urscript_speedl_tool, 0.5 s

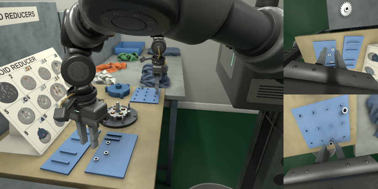R 81 398 943, -1 100 -1, 14 1 99, 27. L -143 339 418, 0 100 0, -89 0 46, 26. Base. Camera 1306, 0 43 90, 100 0 0

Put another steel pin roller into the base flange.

speedl(in_tool([-0.002, 0.000, 0.025, 0.00, 0.00, 0.00]), a=5) # right
rq_move(200) # right
speedl(in_tool([0.000, 0.000, 0.000, 0.00, 0.00, 0.00]), a=5) # left
rq_move(194) # left
set_base([0.000, 0.000, 0.000])
